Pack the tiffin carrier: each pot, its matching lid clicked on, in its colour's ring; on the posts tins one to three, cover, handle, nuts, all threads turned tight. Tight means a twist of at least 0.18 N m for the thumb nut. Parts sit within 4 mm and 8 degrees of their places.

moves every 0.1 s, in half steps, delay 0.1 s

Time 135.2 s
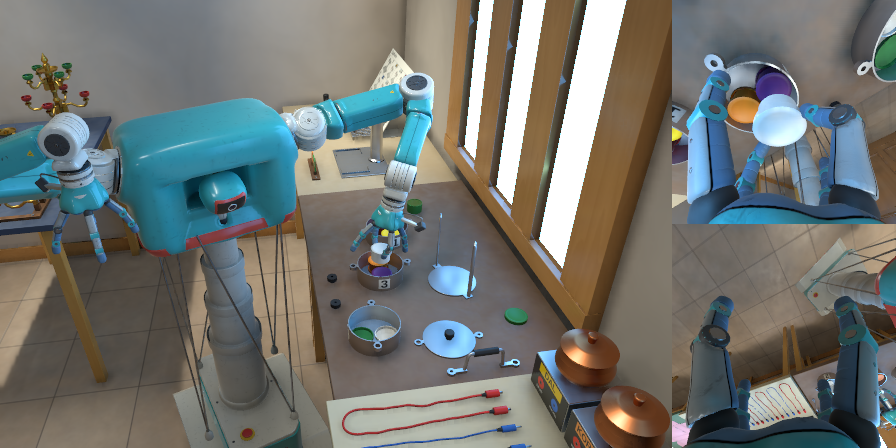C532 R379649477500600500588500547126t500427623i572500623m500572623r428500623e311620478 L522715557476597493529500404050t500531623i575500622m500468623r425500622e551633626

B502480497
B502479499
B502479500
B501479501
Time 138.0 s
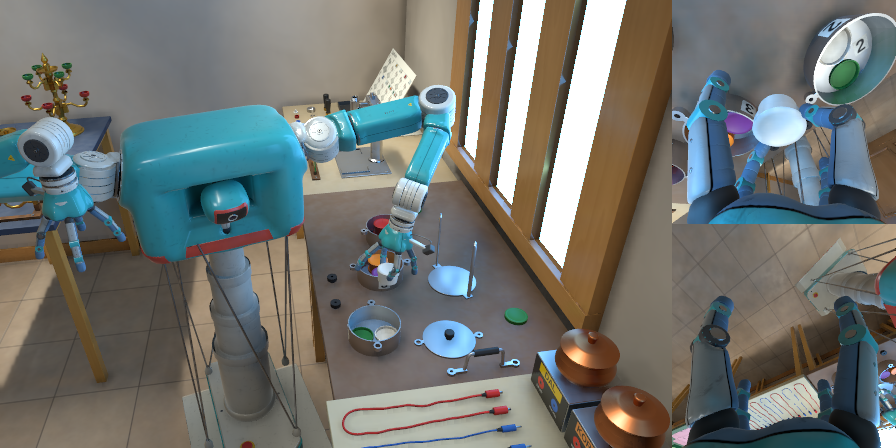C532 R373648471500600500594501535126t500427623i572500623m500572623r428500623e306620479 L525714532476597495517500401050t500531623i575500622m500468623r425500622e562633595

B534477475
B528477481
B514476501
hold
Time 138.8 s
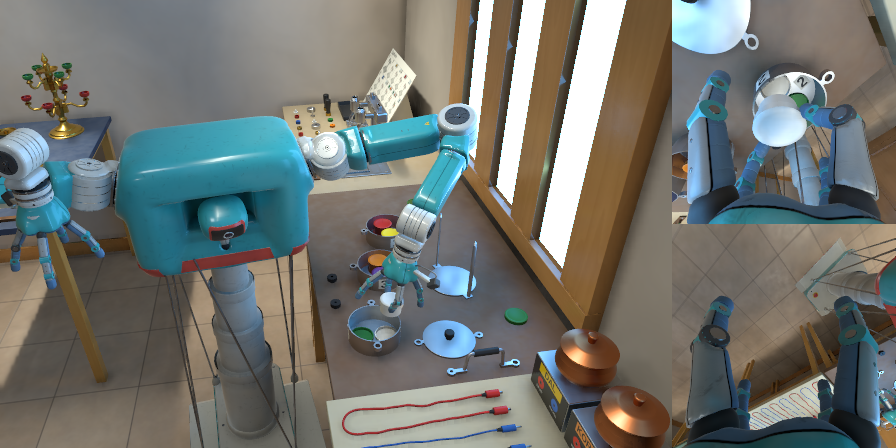C532 R368648460500600500597500526126t500427623i572500623m500572623r428500623e302620475 L526714505475597498507500400050t500531623i575500622m500468623r425500622e569633565

hold
hold
hold
hold
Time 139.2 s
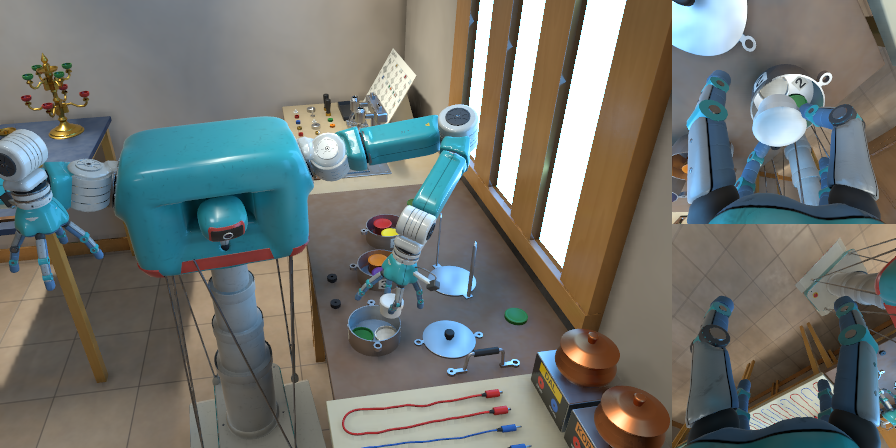C532 R368649460500600500597500525126t500427623i572500623m500572623r428500623e302620476 L525714504475597498507500400050t500531623i575500622m500468623r425500622e569633565

B500500500
hold
hold
hold
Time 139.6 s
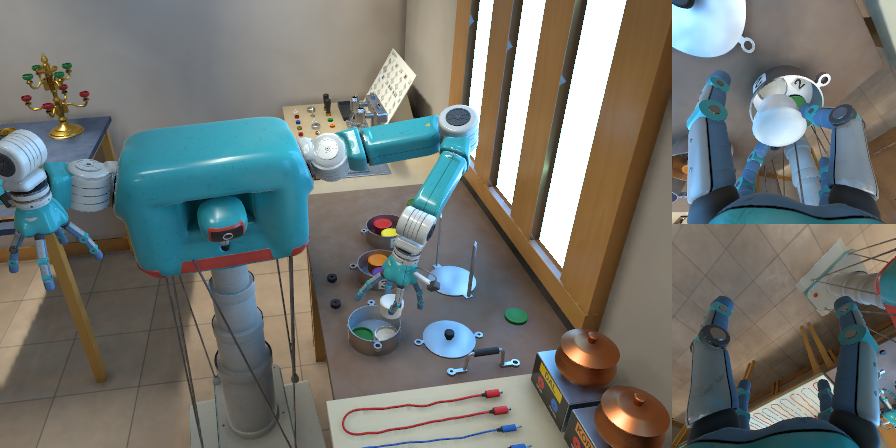C532 R368649459500600500597500525126t500427623i572500623m500572623r428500623e302620475 L525714503475597499507500400050t500531623i575500622m500468623r425500622e569633564

hold
hold
hold
L494516506500500498500
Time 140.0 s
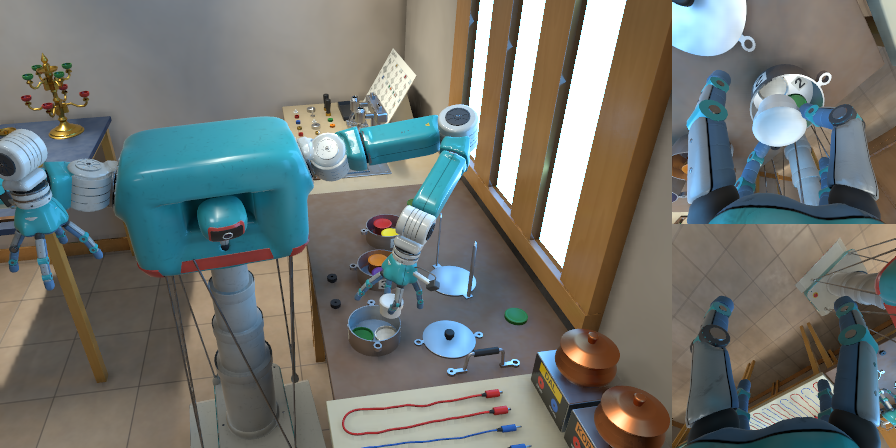C532 R368649459500600500597500525126t500427623i572500623m500572623r428500623e302620476 L525714504475597498507500400050t500531623i575500622m500468623r425500622e569633564

L488534509500500496500
L488544507500498496500
L494544504500498496500
L498542502
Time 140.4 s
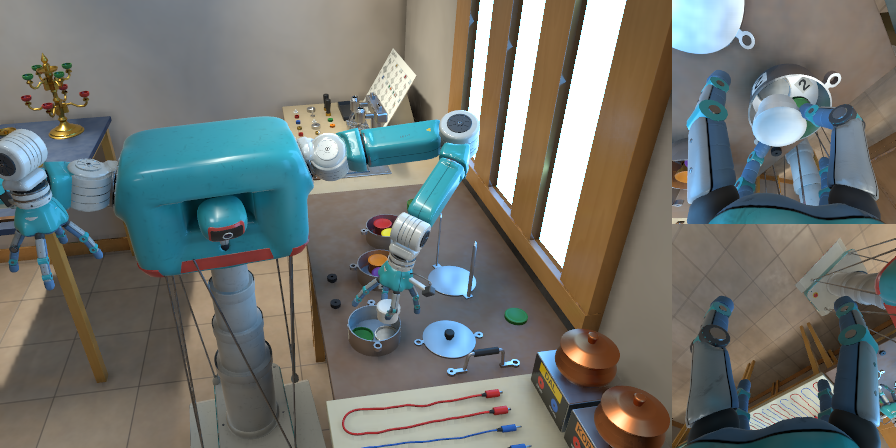C532 R368649460500600500597500525126t500427623i572500623m500572623r428500623e302620476 L523721505477597499507500400050t500531623i575500622m500468623r425500622e569637562

L500542502
L500536500
L498526502
L500520502
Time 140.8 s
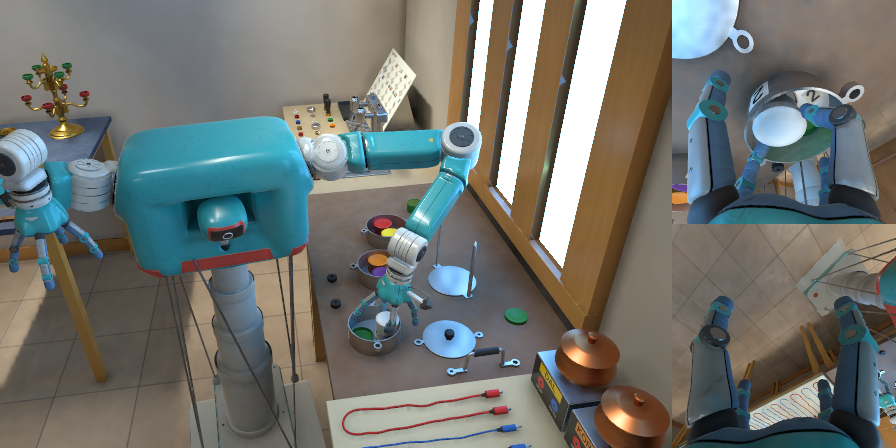C532 R368649460500600500597500525126t500427623i572500623m500572623r428500623e302620476 L523730506478598499507500400050t500531623i575500622m500468623r425500622e570643559

L500514502t500489496m500515496
L500506500t500496499m500505499
Lt500501500m500499500
Lt500502500m500498500
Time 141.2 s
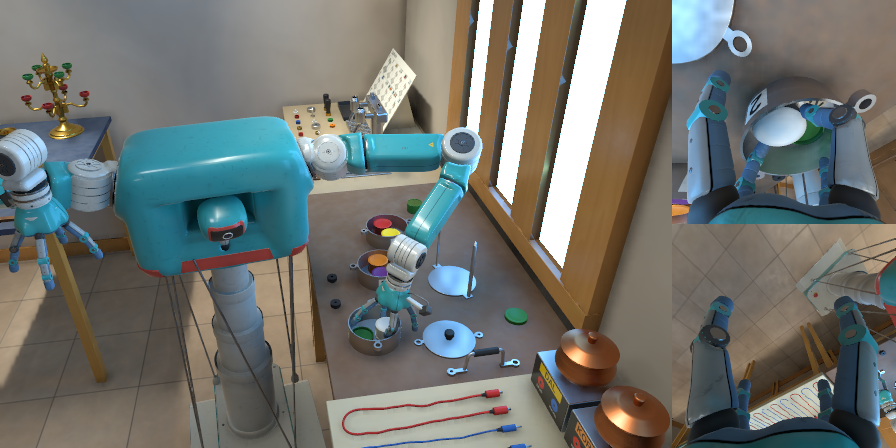C532 R368649460500600500597500525126t500427623i572500623m500572623r428500623e302620476 L523734505478598499507500400050t500531623i575500622m500468623r425500622e570645558

Lt500503500m500497500
Lt500503500m500497500
Lm500497500
Lm500497500
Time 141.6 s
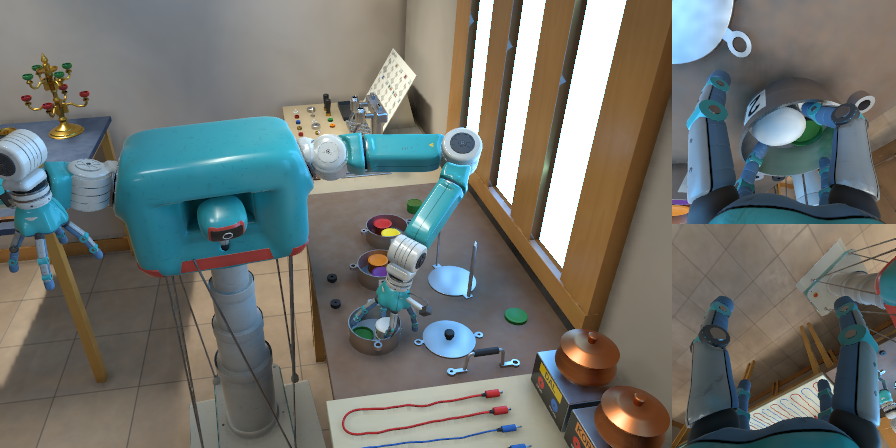C532 R367649460500600500597500525126t500427623i572500623m500572623r428500623e302620476 L523734505478598499507500400056t500535623i575500622m500465623r425500622e570645558

hold
hold
Lt500501500
hold
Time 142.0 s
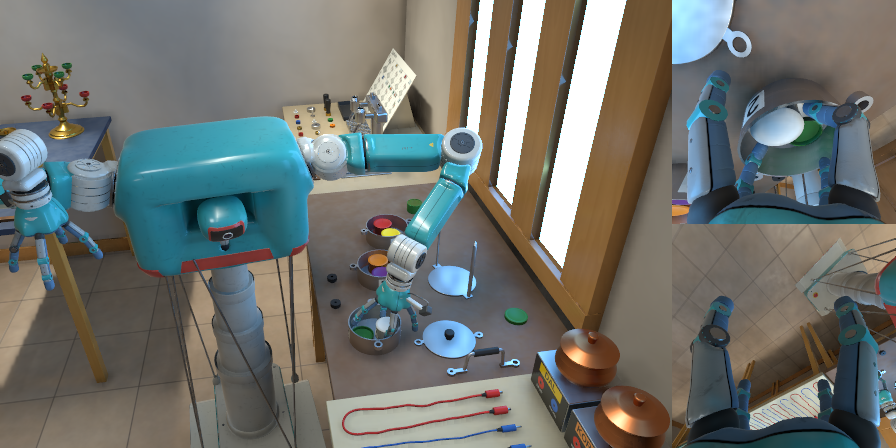C532 R367649460500600500597500525126t500427623i572500623m500572623r428500623e302620476 L523734505478598499507500400059t500536623i575500622m500463623r425500622e570645558

Lm500498499
hold
Lt500501500
hold
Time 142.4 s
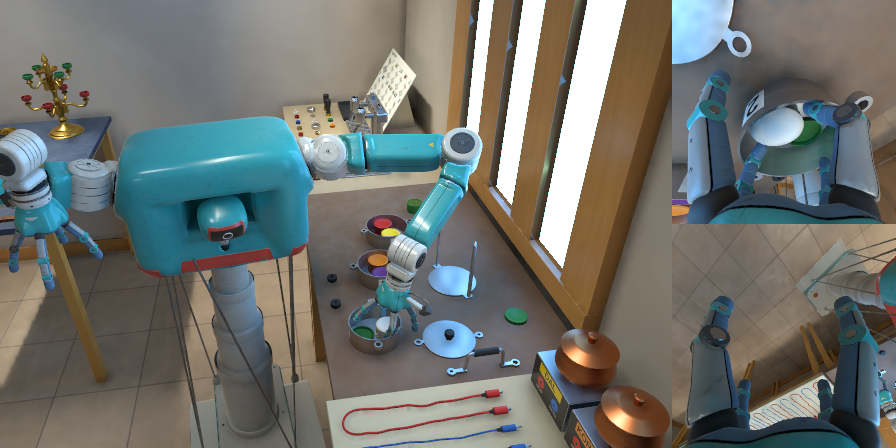C532 R367649460500600500597500525126t500427623i572500623m500572623r428500623e302620476 L523734505478598499507500400059t500536623i575500622m500463622r425500622e570645558

hold
L500480502
L500464502t500506500i506500497m500494501r494500497
L500458502i513500493m500495501r488500494
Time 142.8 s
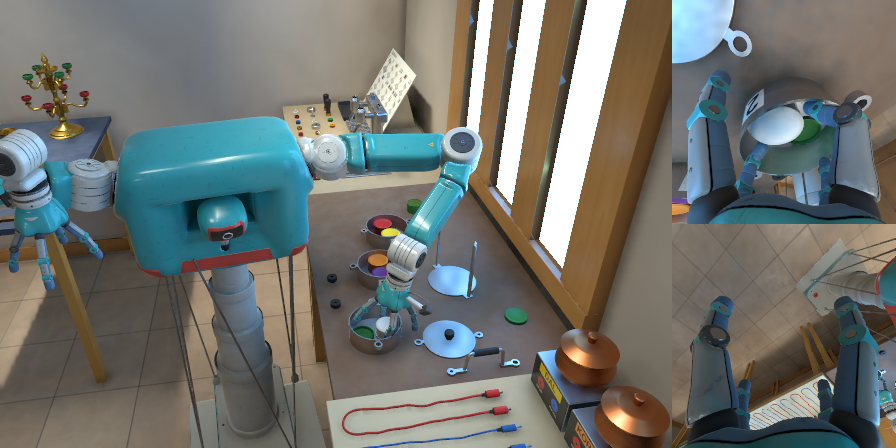C532 R368649459500600500597500525126t500427623i572500623m500572623r428500623e302620476 L523733505478598499507500400061t500536623i575500622m500462622r425500622e570644559

L504460502500502500500i516500490m500497501r486500492
L528468505500510498500i513500492r487500491
L556478508500520494500i510500493r490500492
L581492514500524492500i506500495
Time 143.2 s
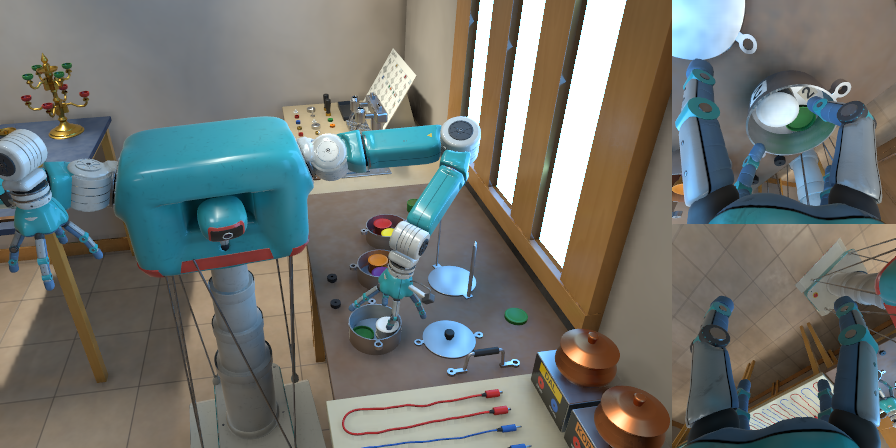C532 R367649459500600500597500525126t500427623i572500623m500572623r428500623e302620476 L526725506479598499504500400070t500541623i590500614m500458623r411500615e570639562

L597500516500526492500i503500497
L603504517498528492500i502500498r498500498
L605508517498528492500
L603510517498526492500r499500499
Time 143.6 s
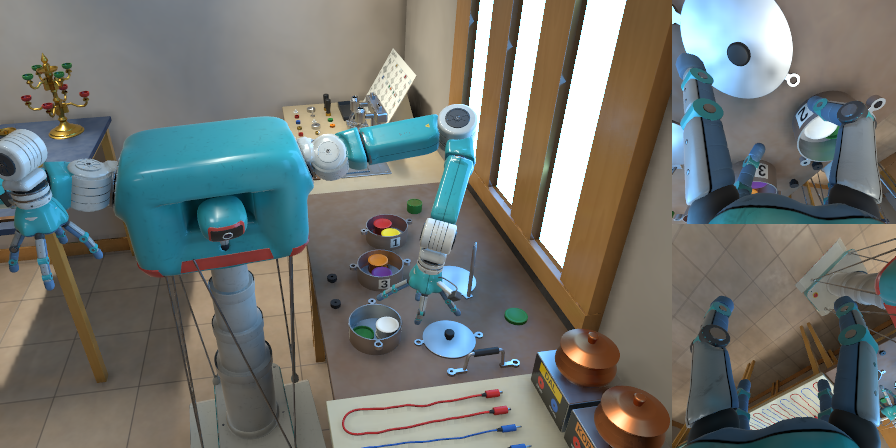C532 R367649460500600500597500525126t500427623i572500623m500572623r428500623e302620476 L543724508484599502487500401070t500542623i593500611m500458623r405500610e569634568

L603510519498526492500
L603510517498528492500i503500497
L603510517496528492500
L603510517496526492500
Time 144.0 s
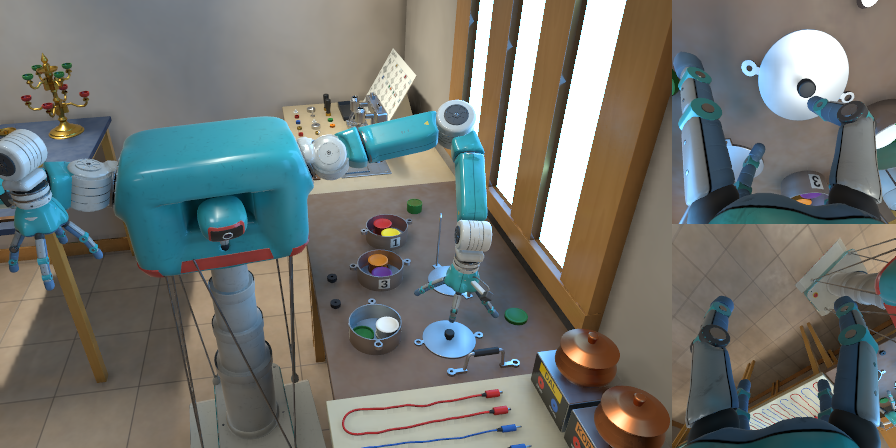C532 R367649460500600500597500525126t500427623i572500623m500572623r428500623e302620476 L569727513491600503465500406070t500542623i594500610m500458623r404500609e568633571

L603510519496526492500i503500497
L599510516496526494500
L597508516496526494500
L580506512496520494500e503514488
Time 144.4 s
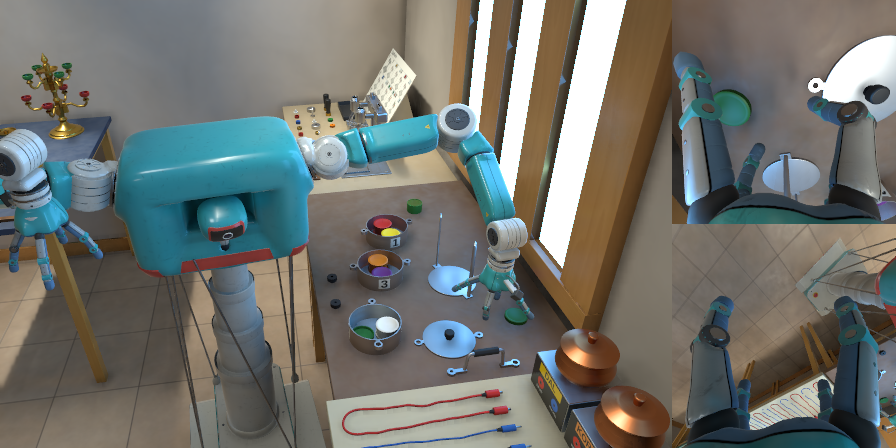C532 R367649460500600500597500525126t500427623i572500623m500572623r428500623e302620476 L592730516497600502448500415070t500542623i594500610m500458623r404500609e569635570

L556504508496514496500e503510486
L530500505498508496500
L510498502500504498500
L500498502
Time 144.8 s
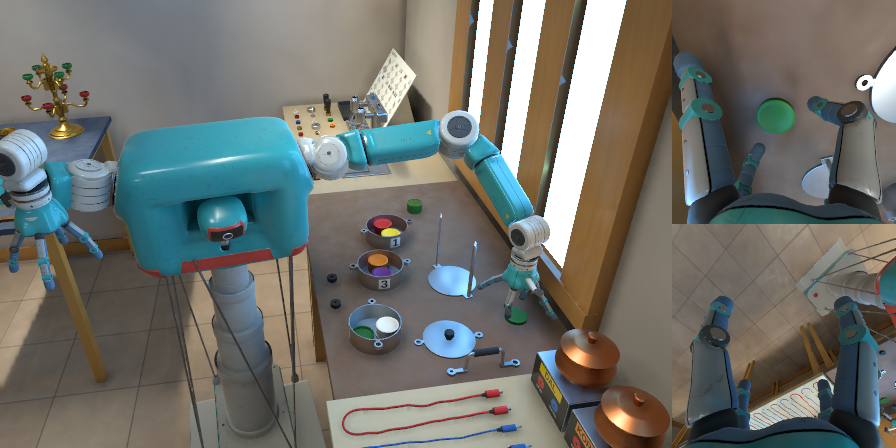C532 R367649460500600500597500525126t500427623i572500623m500572623r428500623e302620476 L605732518500600500439500421070t500542623i594500610m500458623r404500609e569638568

hold
hold
hold
L506514506
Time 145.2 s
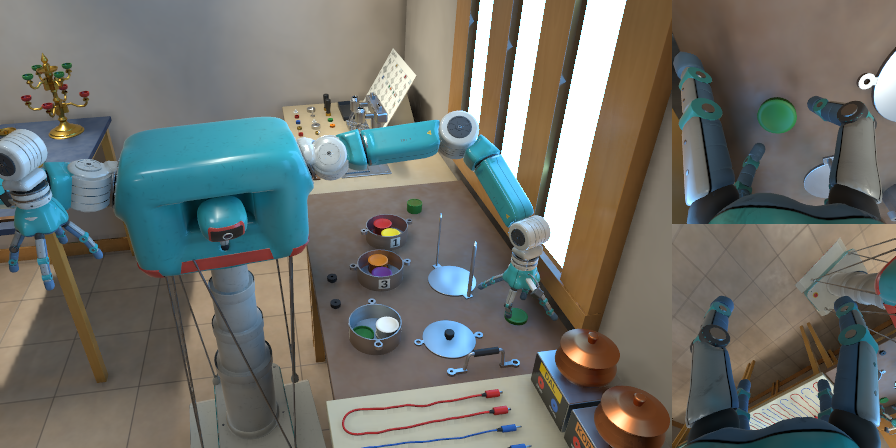C532 R367649460500600500597500525126t500427623i572500623m500572623r428500623e302620476 L605732518500600500438500422070t500542623i594500610m500458623r404500609e569638568

L513530513
L511536513
L506530508t500496501i502500498m500504500
L502526504m500505500
